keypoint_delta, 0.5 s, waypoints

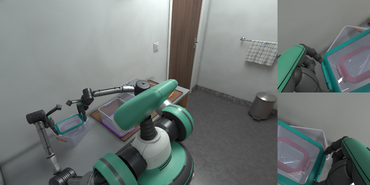R -408 638 754, -11 99 -10, -63 1 77, 47, tips 14 5 125, 15 88 127, 6 45 63, -10 42 56, -22 42 51. L -541 641 650, 13 99 10, 64 0 -77, 47, tips 13 -3 124, 15 -85 125, 6 -45 62, -10 -43 56, -22 -42 50. Base. Camera 866, -3 54 84, 100 6 0

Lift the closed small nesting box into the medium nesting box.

R501499499488499511508499488t501509501i501491500m500500501r500500500l500500500 L501500500491499512510499489t504484500i502515499m500500500r500501501l500500500 B540485500
